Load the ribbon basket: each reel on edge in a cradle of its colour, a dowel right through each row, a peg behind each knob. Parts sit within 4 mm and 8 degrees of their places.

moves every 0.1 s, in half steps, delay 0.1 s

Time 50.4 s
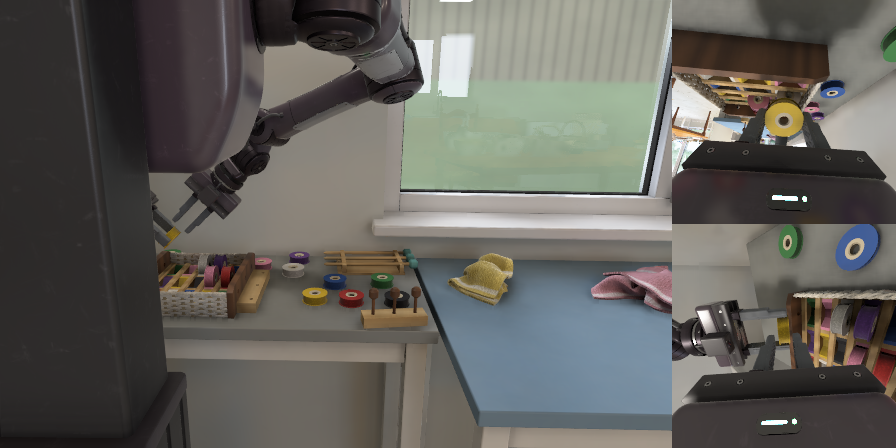C515 R417566495429571502571571498024e524486453 L411574495571571498503500600051e333486436

R487514496499500502513
R472530496
R470530496
R480520498
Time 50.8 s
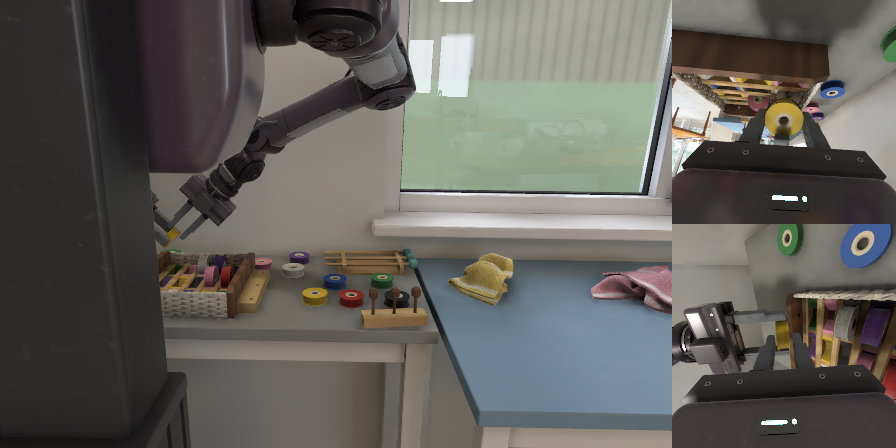C515 R413571495429570502570571498024e520489454 L411574495571571498503500600051e333486436

R490510497
hold
hold
hold
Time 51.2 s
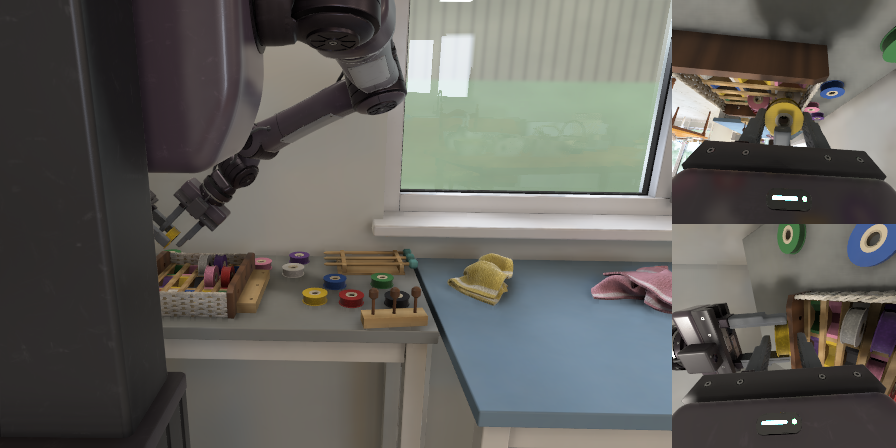C515 R411573495429570502570571498037e517491454 L411574495571571498503500600051e333486436

hold
hold
R502498499500500500463
hold
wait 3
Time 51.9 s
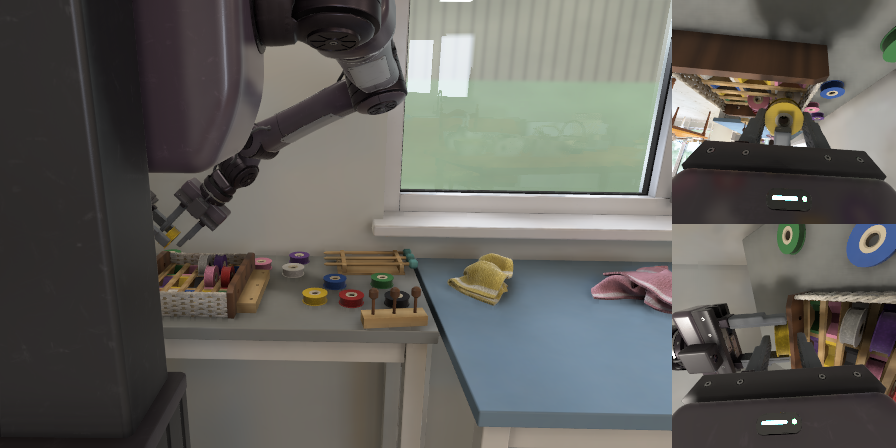C515 R411573495429570502570571498032e517491454 L411574495571571498503500600051e333486436

hold
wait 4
L501498498500500500518
hold
hold
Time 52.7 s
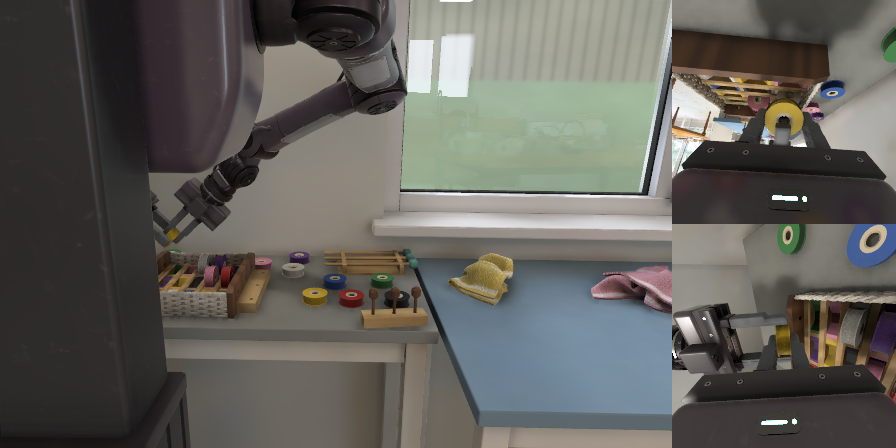C515 R411573495429570502570571498017e517491454 L412575495571571498503500600051e333486436

hold
hold
hold
L492488498500498500500
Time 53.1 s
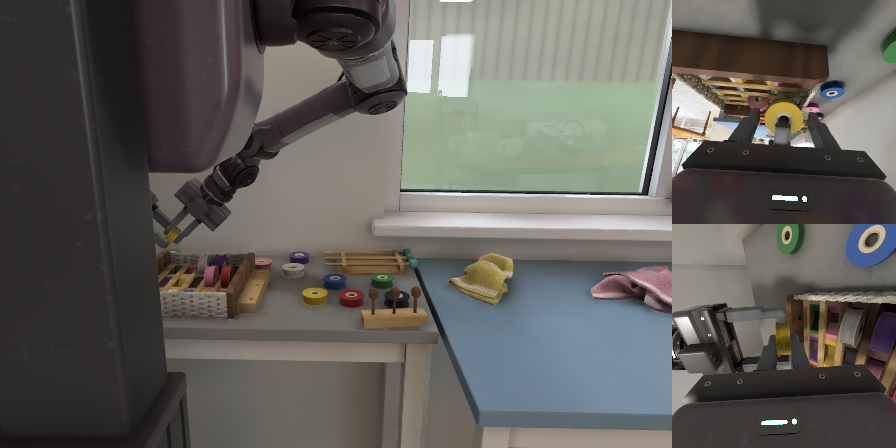C515 R411573495429570502570571498017e517491454 L411575495571571498503501600069e333486436

L478474498499496502500
R507498490499500496500 L468472510499490504500
R517498476500500485500 L469486531498482508500e501486504
R529498464501500475500 L476502549497476512500
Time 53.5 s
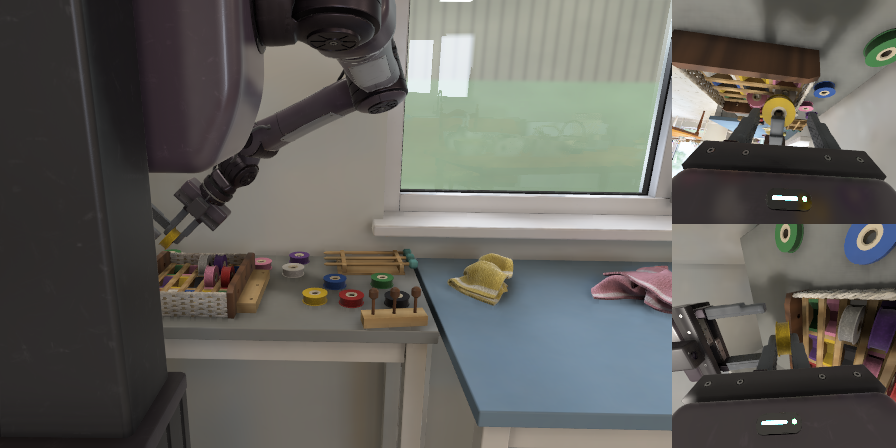C515 R412573494431573501572569497017e517490454 L406570497569572501497501600069e330483433

R536500454500500469500 L484514558496472513500
R539502449499498466500 L489522555497472512500
R539498449499498466500 L489524555497474512500
R539498449500500465500 L491524556497474512500
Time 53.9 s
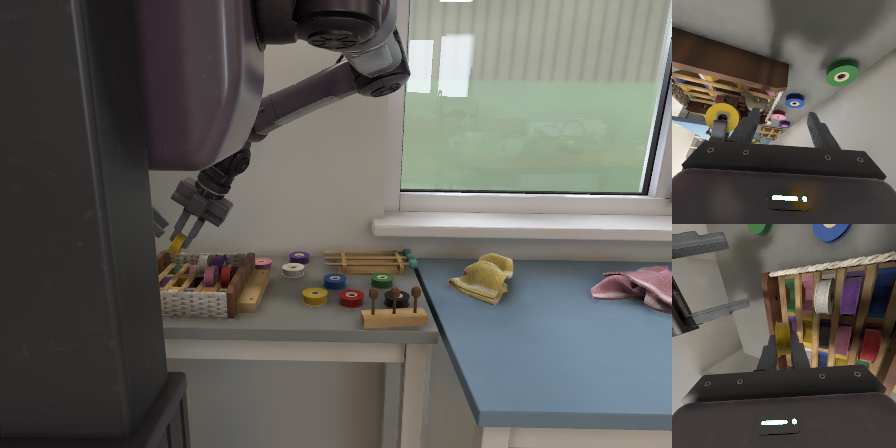C515 R419573484450586501586550498017e518483455 L402574510561578513476503597069e333484437

R539498449500500465500 L493524554497472512500
R541498449499500466500 L492528552497472512500
R541498449499500466500e462470510 L492528552497472512500
R539500449500498465500 L492530550499472512500
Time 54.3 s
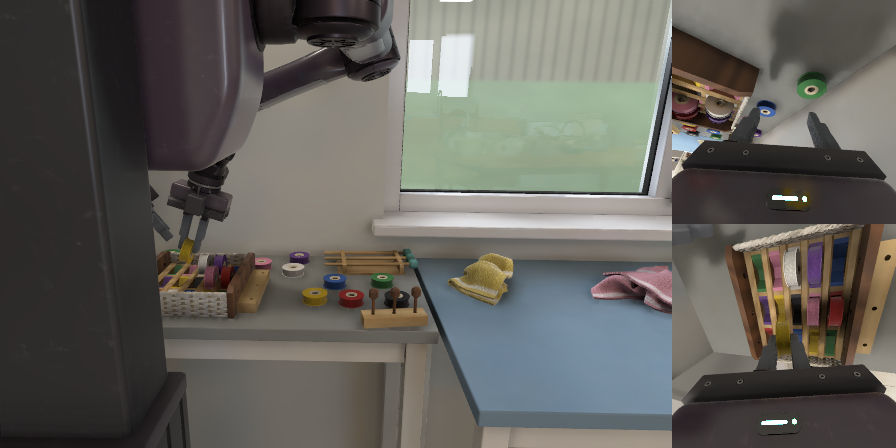C515 R428573473474597501596526497017e514477457 L400581523550584522456503590069e341487442

R539502449500498465500 L491536545499472512500
R533506455500500471500 L491534533497476512500
R525514472499500481500 L495528517498484508500e540510520
R513512485499500489500 L500516506499492504500
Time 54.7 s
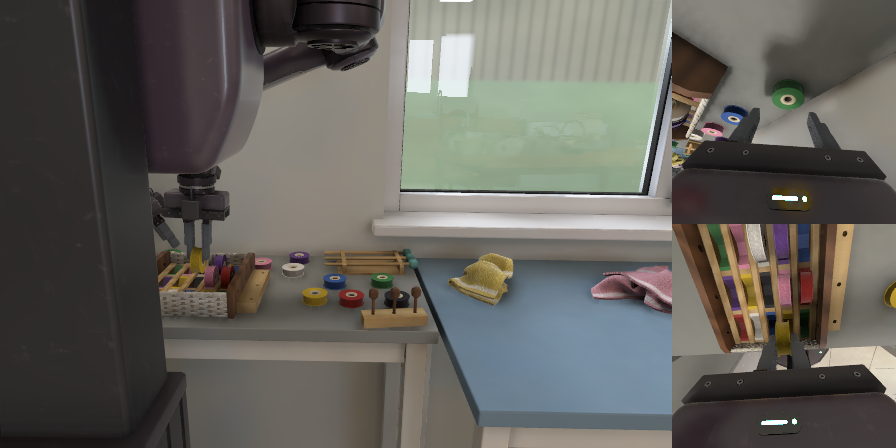C515 R435574463497600500600503498017e504473459 L398588532539588528440501580069e350492447

L502504501501496502500
R501500496
hold
hold
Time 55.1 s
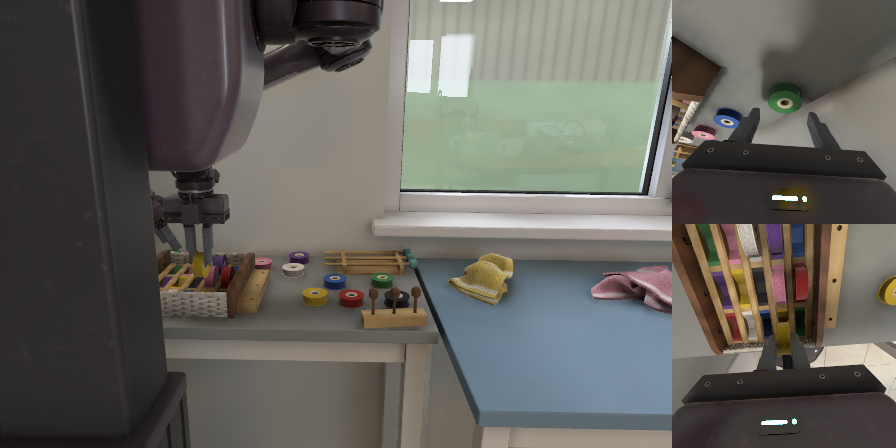C515 R436576462500600500600500498017e502473459 L398590533537588529438500578069e352492448

hold
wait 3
R501524498 L502508499
R502548499 L502518499
R502554499 L501526496
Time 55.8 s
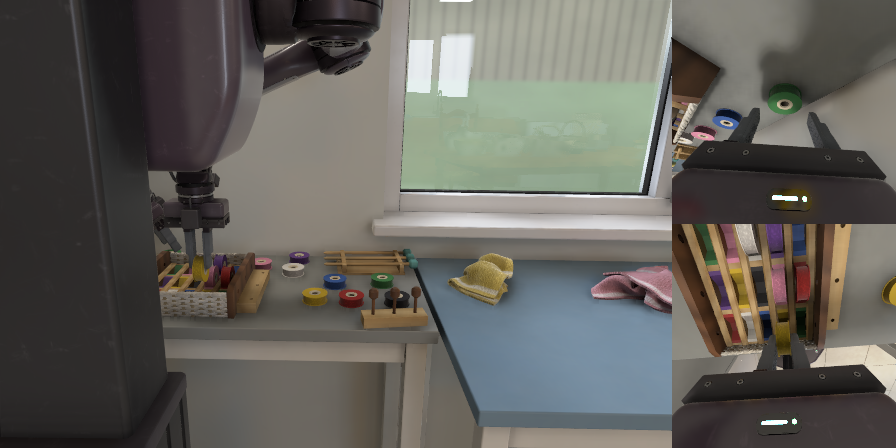C515 R436579462500600499600500498017e501475459 L398592533537588529438500578069e352492448

R502548499 L502526499
R501536496 L501520498
R502522499 L501512496
hold
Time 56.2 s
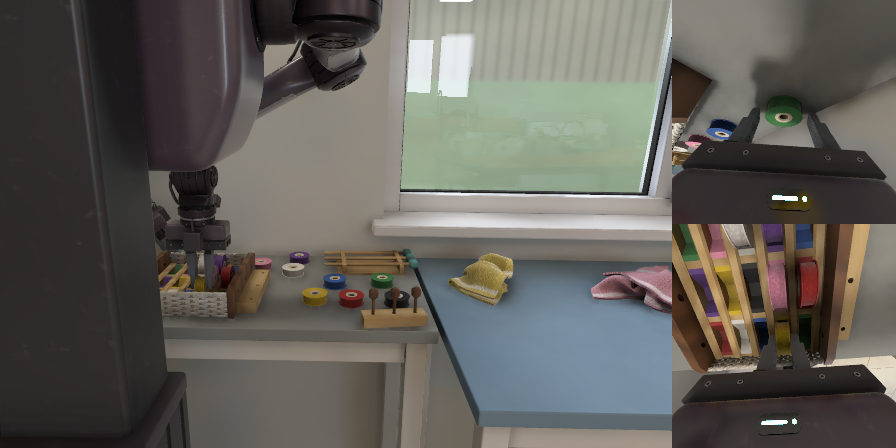C515 R436589462500600500600500498017e499481458 L398597533537588529438500578069e356496449

R502500499
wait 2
R502500499500500500510 L503498497500500500460
R502500499500500500506 L503498497500500500460
L503498497500500500460
hold
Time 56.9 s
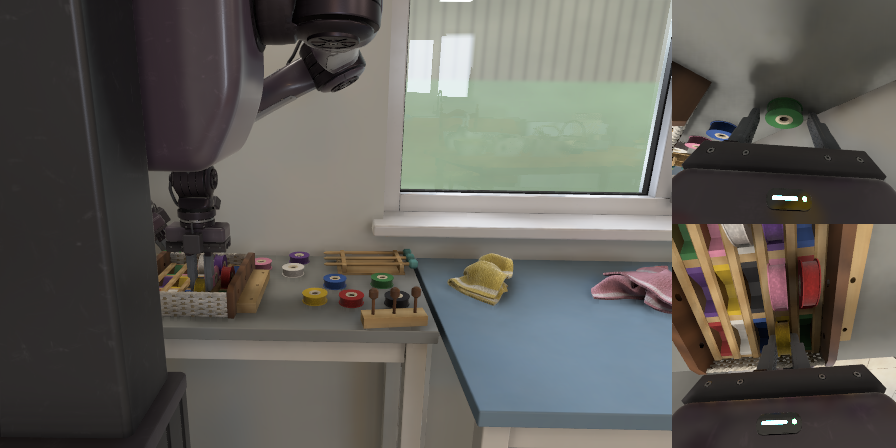C515 R436589462500600500600500498017e499482458 L398598533537588529438500578069e356496449

L501498496500500500460
L501498496500500500460
L501498496500500500490
L501498496499500502490
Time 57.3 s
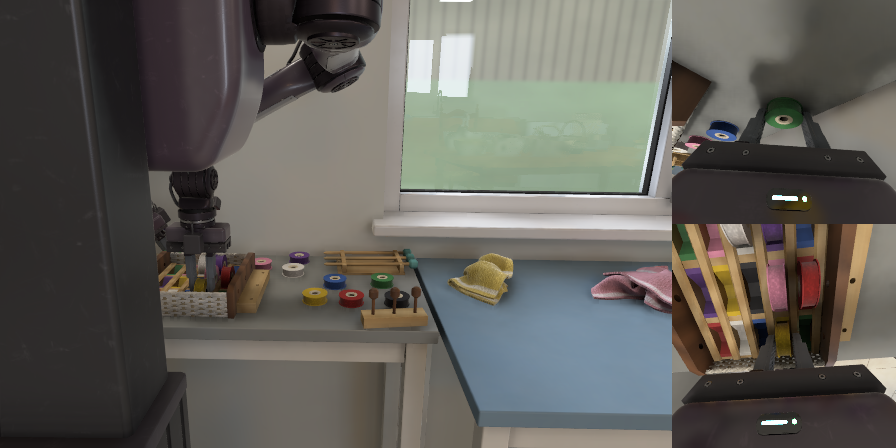C515 R436590462500600500600500498023e499482458 L398598533537588529438500578051e356496449

R502482501501500502500 L504486495501500498490
R501452502 L511462491500502492500
R499440518499500510500 L521450485501504482500
R494448544499500525500 L534452474502506471500
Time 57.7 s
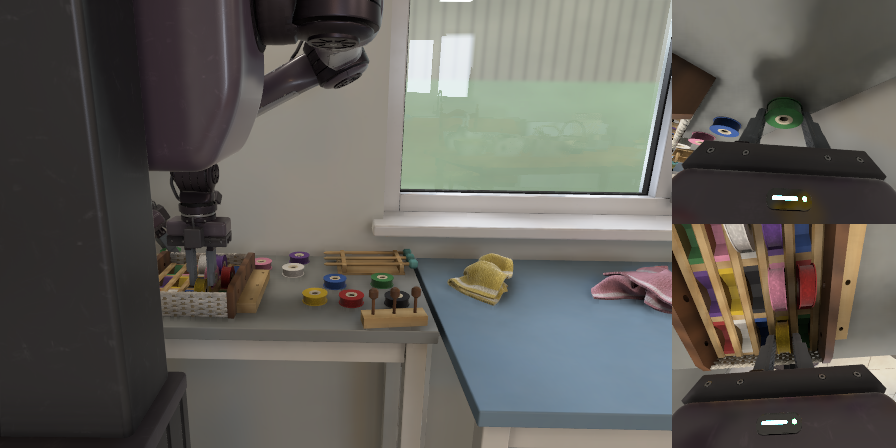C515 R436585463499600500600501498023e501479459 L399594532539587529438502579051e353495448

R492462564500500535500 L543460466503508468500
R494472575500500537500 L547464465503508466500
R493476577500500537500 L548468463504508464500
R493478577502500538500 L546468463504508464500
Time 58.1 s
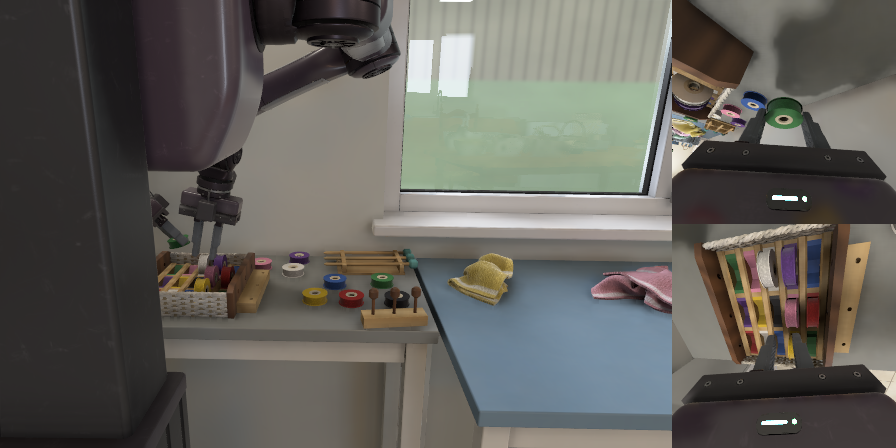C515 R434576476476597500597524498023e515476457 L407585526560575528444514582051e345496442

R493478577502502538500e539512486 L544468460502508463500
R493478577500502537500 L544470460501506465500
R495478577500500537500 L546470461501506465500
R495476577502500538500 L546470461503508466500
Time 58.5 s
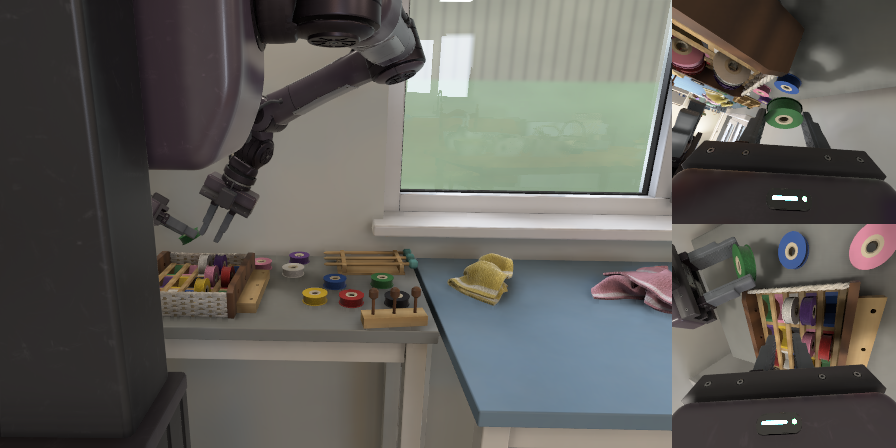C515 R432571494450587501587550497023e524479454 L417578518579555525454527585051e340500436

R496478565501500534500 L538474467502508469500
R498484545502500523500 L527480477502506478500
R499490525503502513500 L516488486502502486500
L507494491
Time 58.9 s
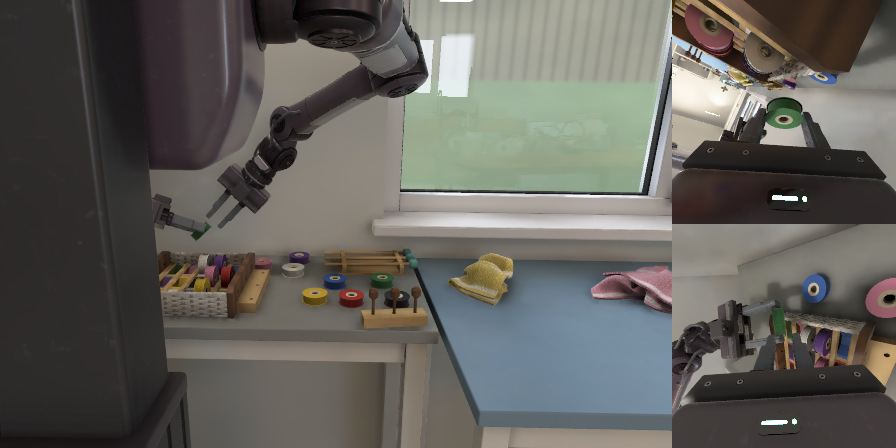C515 R432567509431572501572569498023e525484453 L425573511591536521466535587051e340505432

R501496498499500502500
hold
hold
hold
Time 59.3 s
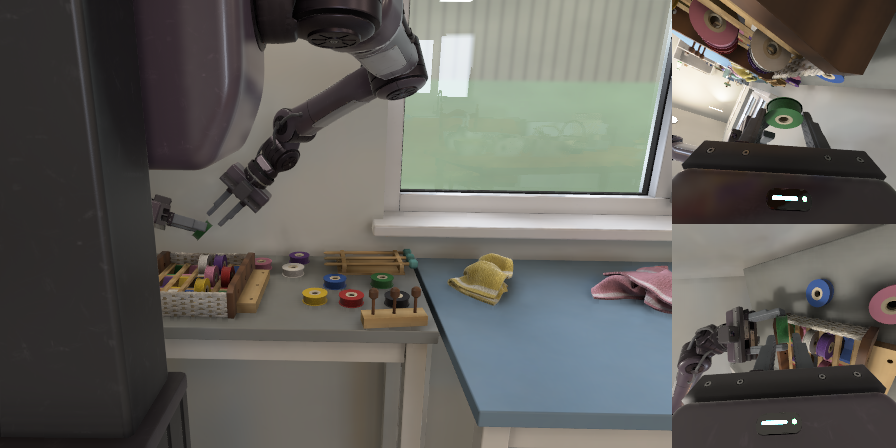C515 R431566510429570502570571498023e525485453 L425573510592534521467535587051e339506431

R486514498500500500514
R469528498
R469528498
R478520498
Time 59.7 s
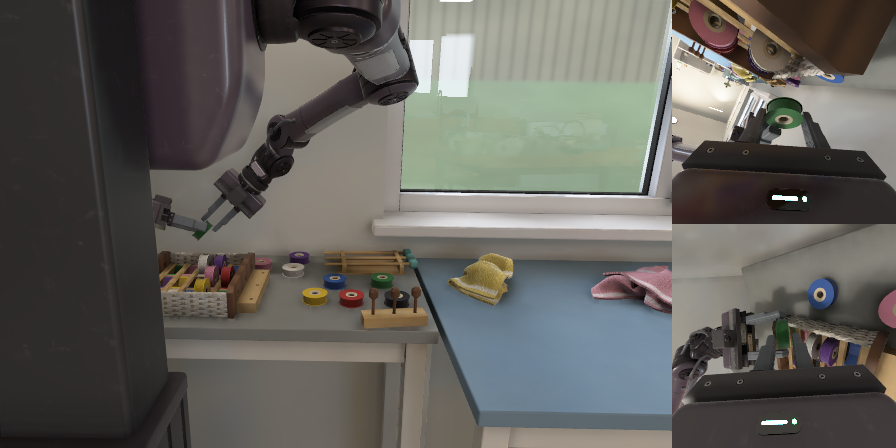C515 R427571510429570501570571498023e521487454 L426573510592534521467535587051e339506431

R490510497
hold
hold
hold
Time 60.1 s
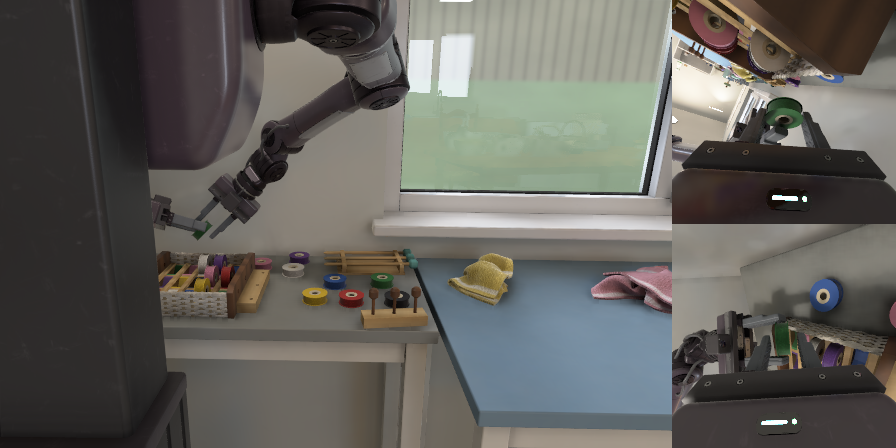C515 R425573510429570502570571498037e518489454 L425573510592534521467535587051e339506431

hold
hold
R501498498500500500462
hold
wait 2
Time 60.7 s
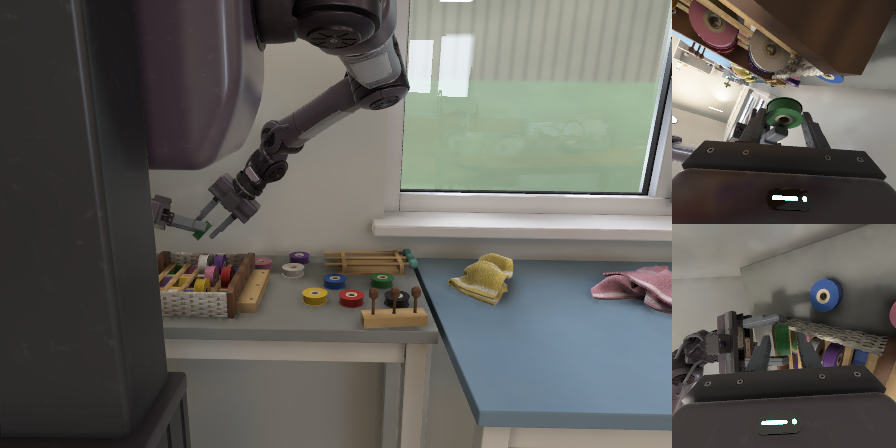C515 R425573510429570502570571498032e518489454 L425573511592534521467535587051e339506431

R503498497
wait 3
L501498498500500500518
hold
hold
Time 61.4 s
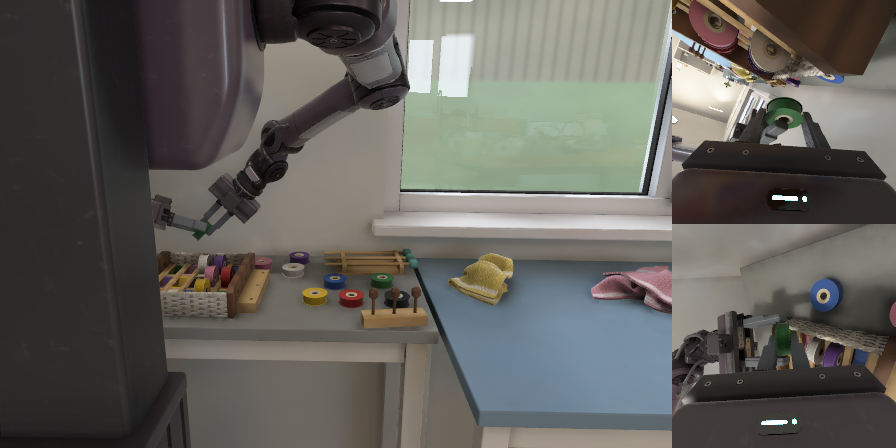C515 R425573510429570502570571498017e518489454 L426573510592534521467536587051e340506431

hold
hold
hold
L493490496499500502500
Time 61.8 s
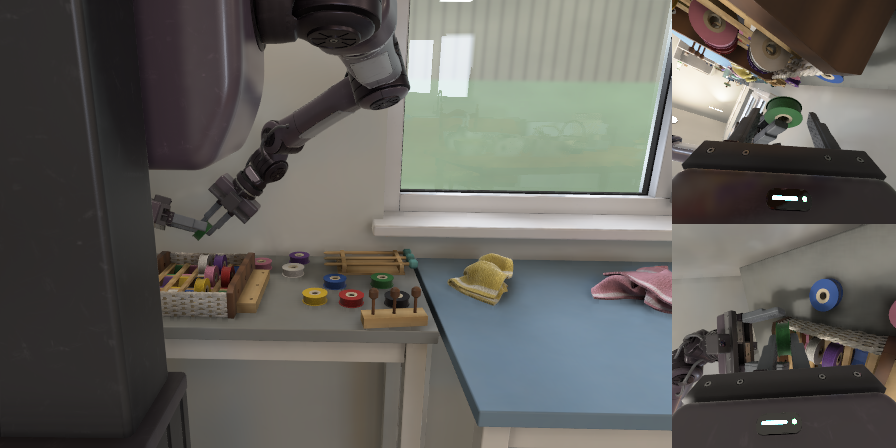C515 R425573510429571501570571498017e518489454 L425573511592534521467536587069e340506431

R501498498 L478474498498498508500
R505498489501500496500 L468468502496496515500e473460501
R512498470501500488500 L468474503493494525500
R520498452500500479500 L483490510491492533500
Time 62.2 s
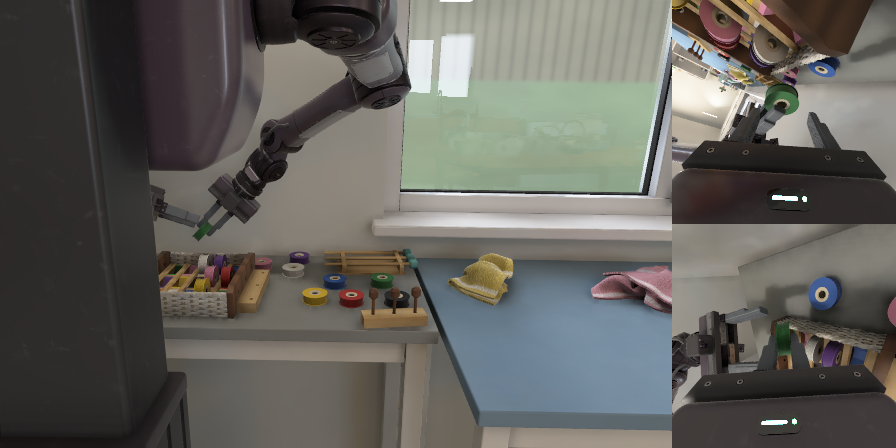C515 R426573508431572502572569498017e518488454 L420568511588542522462535586069e335501430

R524498442499500473500 L506512516488492534500
R528500437500500471500e504464507 L520526518488492534500
R530500438500500471500 L522530519490492537500
R528500437500500471500 L520528516490492537500
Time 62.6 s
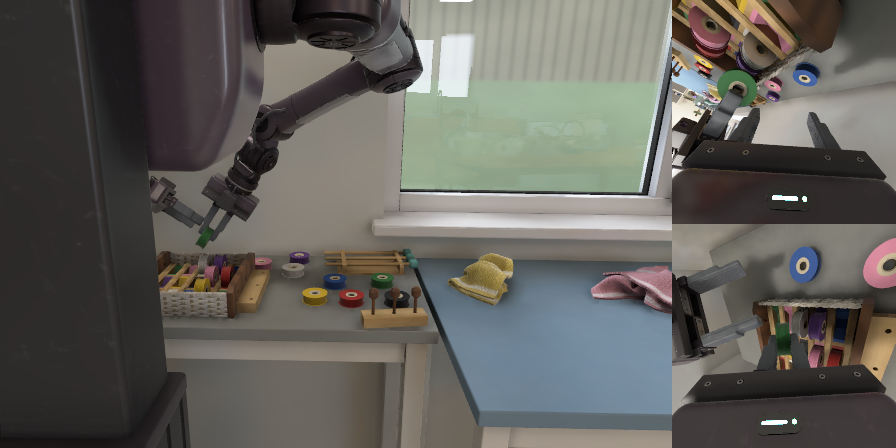C515 R431573496447585502585553498017e523482454 L421571515572565523448530580069e337495435

R527500435498498470500 L521530514488492534500
R527498435498498470500 L521530514490492535500
R526498437500500471500 L519530514490492535500
R526498437500500471500 L517530513490490535500
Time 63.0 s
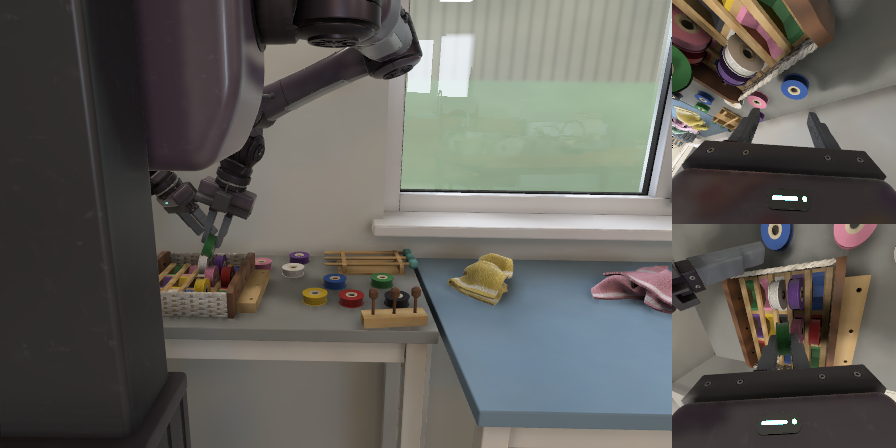C515 R436573482467594501594533498017e522476455 L425579519551583521437520575069e348493445

R528498437500500471500 L516532511488490534500
R528500437500500471500 L514532510488492534500
R527504435498500470500e456486510 L509534507490492537500
R521508446499500475500 L506530502491492531500
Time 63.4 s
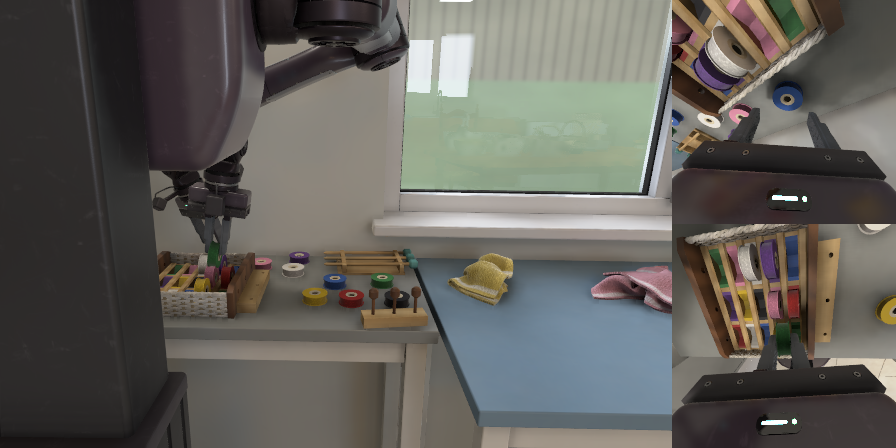C515 R442573468489599501599511497017e517473457 L428586522526595516428508569069e366492454

R513512468500500484500 L502522499494494521500
R507512483500498492500 L499510498497498512500
R502506492 L499504498498500506500
hold
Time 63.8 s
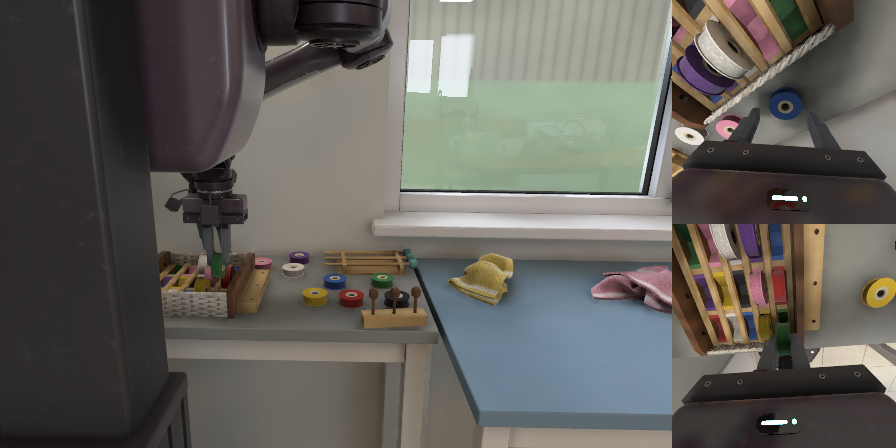C515 R445576462500600500600500498017e510472458 L429591522512599512425500566069e381492457

hold
R501498498
hold
L499498496
L498498493
hold
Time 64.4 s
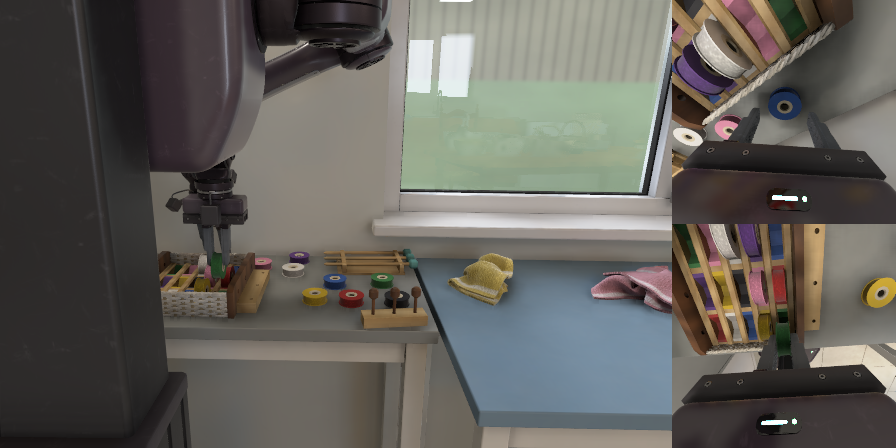C515 R445576462500600500600500498017e510472458 L429591522511599512425500566069e383492457

hold
hold
R501524498 L499506496
R501548498 L499518496
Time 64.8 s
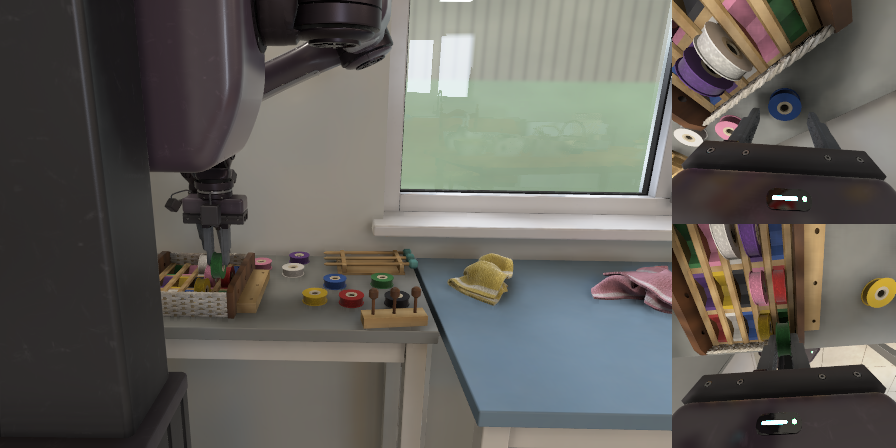C515 R445576462500600500600500498017e510472458 L428591522511599512425500566069e382492457

R499554496 L501526498
R501548498500500500500 L501526498
R501534498 L499520496
R501520498 L499512496
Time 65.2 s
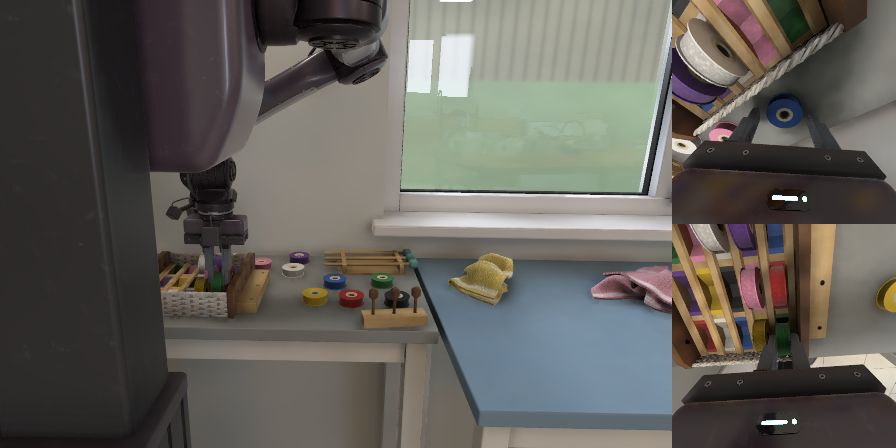C515 R444587462500600500600500498017e508479458 L428596522511599512425500566069e385495456

L497506495
hold
R501500498
hold
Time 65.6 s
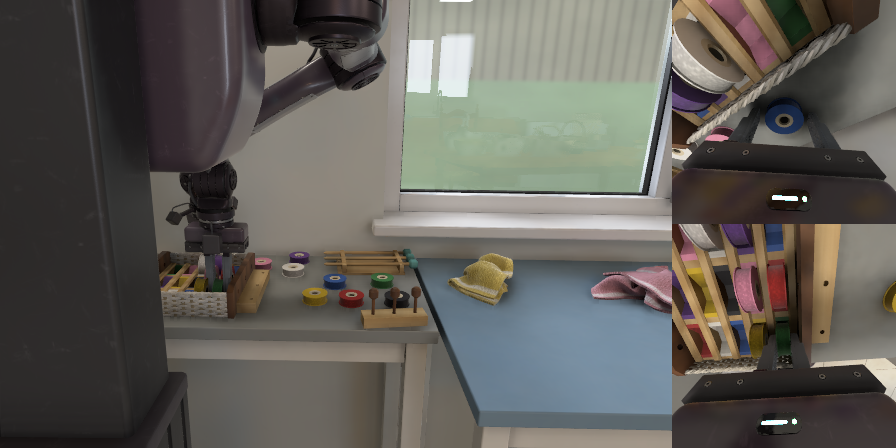C515 R444589462500600500600500498017e507481458 L428598522511599512425500566069e386496456

R501500498500500500510 L501496496502500501460
R501500498500500500507 L501496496502500501460
L499496496500500500460
hold
L499498498
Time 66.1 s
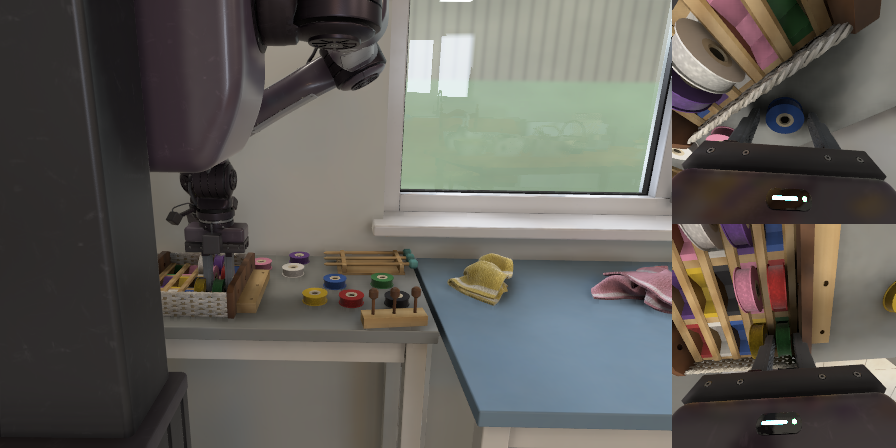C515 R444589462500600500600500498027e507481458 L428598522511599513425500566069e386496456

L499498496500500500460
R501494498 L499496496500500500490
R501470498 L500480494501502496490
R499448504501500502500 L500464494501504490490e463480504
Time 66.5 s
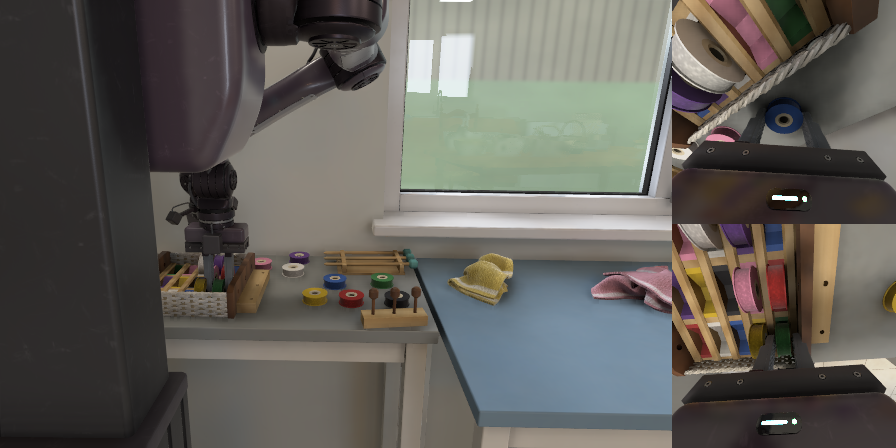C515 R445589462500600500600500498024e507481458 L428598522511599513425500567051e386496456

R491446524500500515500 L500460492502508480500
R485456546499500525500 L501464488503512474500
R483468560500500531500 L500470485504512470500
R482476564502500532500 L500472484504512470500
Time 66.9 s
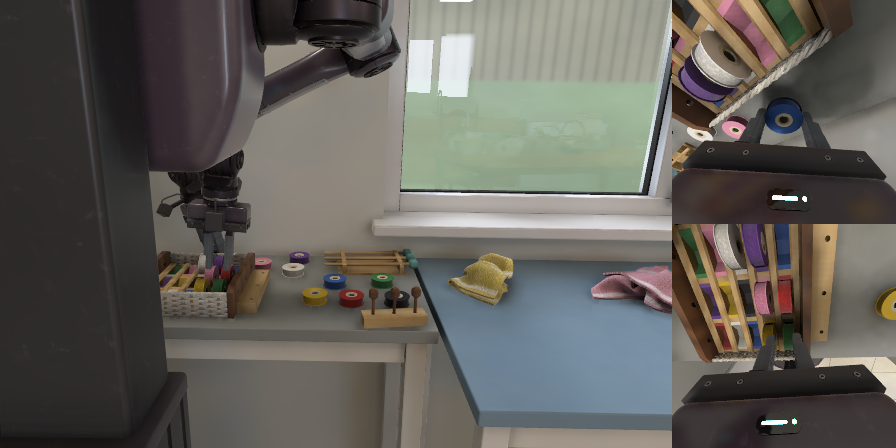C515 R443579468490599500599510498024e515475457 L428590521525596513430509571051e372493455

R482478565502502532500e536504489 L499470481506512471500
R480480565501502534500e530506490 L497470481507512469500
R482482565501500534500 L496474478505512468500
R482482565500500531500 L496474478504514470500
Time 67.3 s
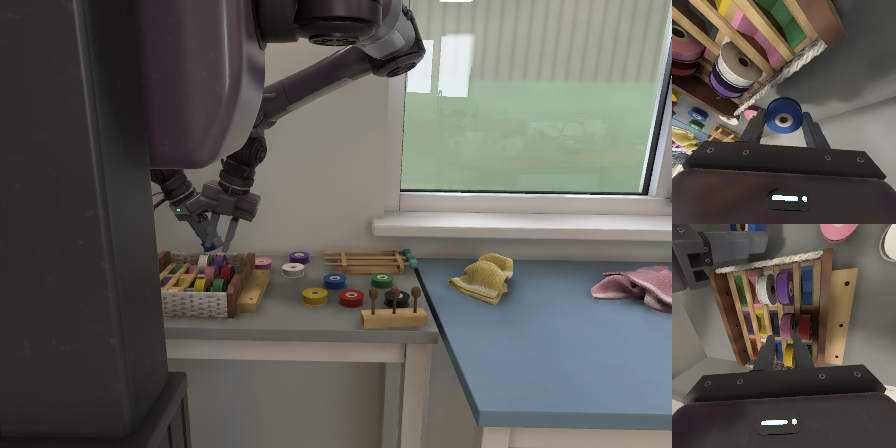C515 R439574483466594501594534498024e524475455 L428584517548587513440521577051e357493450

R481480567500500531500 L496472478504514470500
R482480564502500532500 L495470480504512470500
R484478564502500532500 L496472478504512470500
R483478562502502532500 L495470480506512471500
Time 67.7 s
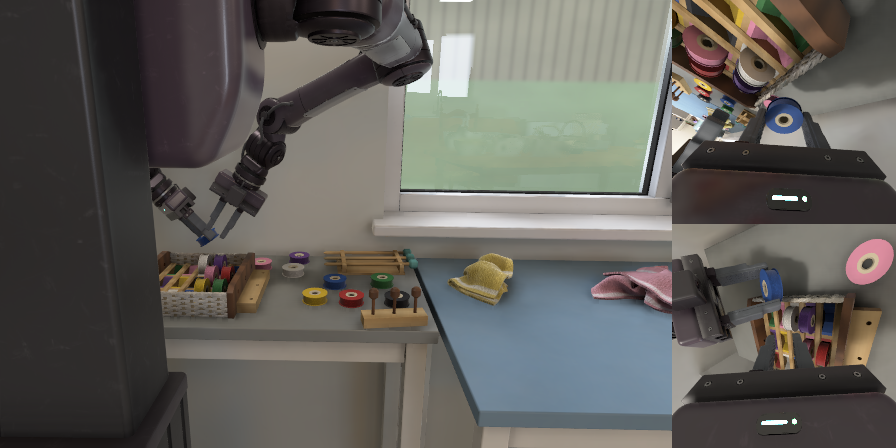C515 R434570498444583501583556498024e527480453 L427579513567573510454531583051e348495444

R487484548501502525500 L495478482504510478500
R491490531500500515500 L497486489502506486500
R496494513500500506500 L500494492500502492500
hold
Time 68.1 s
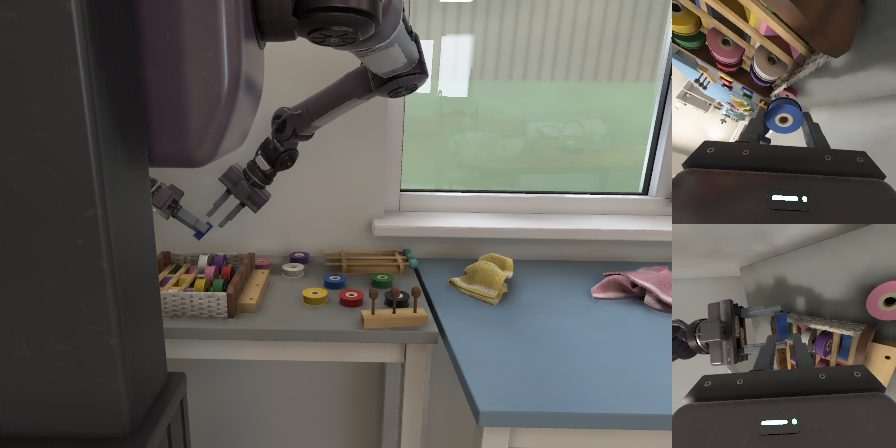C515 R432567509430572502572570498024e525484453 L426574510579560506466535587051e344496441

hold
hold
hold
hold
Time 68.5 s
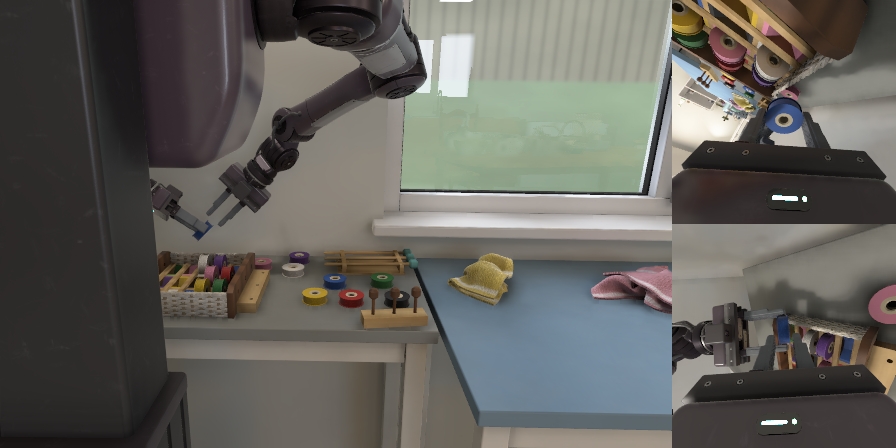C515 R431567510430571502571570498024e525484453 L426574510580559506467536587051e343497440

L502498499
L504498499
hold
L501498498
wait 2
R487514496500500500514
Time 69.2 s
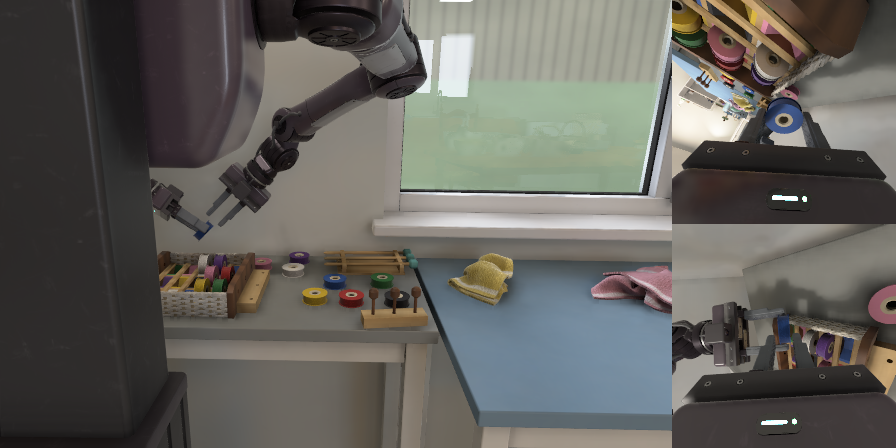C515 R431567510430571502571570498024e525484453 L426574510580559506467536587051e344497441

R472530496
R471530498
R480520498
R490510497
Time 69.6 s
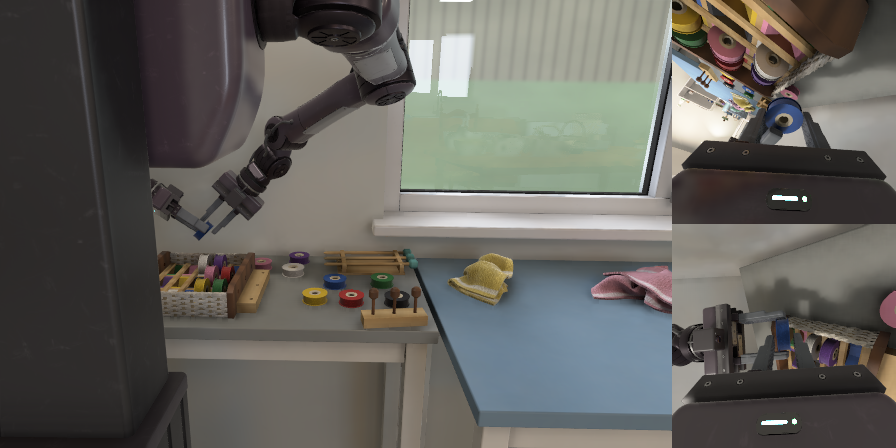C515 R427572510430571502571570498034e519487454 L426574510580559507467536587051e344497440

hold
hold
hold
hold
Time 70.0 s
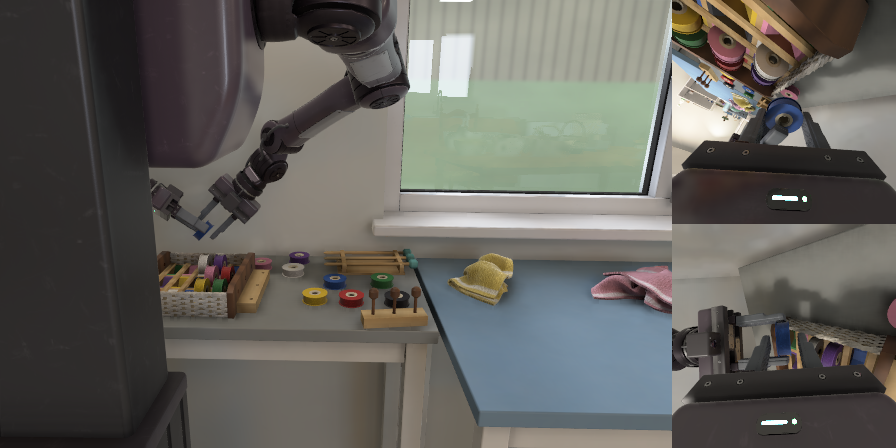C515 R425573510430571502571570498038e518488454 L426574510580559506467536587051e344497440

R501498498500500500462
hold
hold
hold
hold
